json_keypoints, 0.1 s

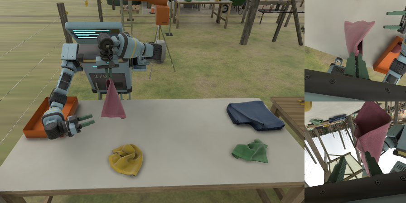R 567 -34 197, -40 92 3, -92 -40 -1, 45. L 462 81 413, -13 -4 -99, 18 -98 1, 5. Base. Camera 1425 269 931, -81 5 -58, 5 100 1
{"right": {"points": [614.8, -143.6, 193.5, 596.8, -20.6, 197.6, 536.9, -46.7, 196.9]}, "left": {"points": [478.2, 85.1, 531.8, 464.6, 68.9, 413.0, 460.2, 93.0, 412.7]}, "base": [0.0, 0.0, 0.000]}

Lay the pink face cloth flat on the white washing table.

{"right": {"points": [615.0, -143.9, 193.7, 597.0, -20.9, 197.9, 537.0, -47.0, 197.1]}, "left": {"points": [478.2, 85.2, 531.9, 464.1, 71.2, 413.1, 460.6, 90.9, 412.9]}, "base": [0.0, 0.1, 0.000]}
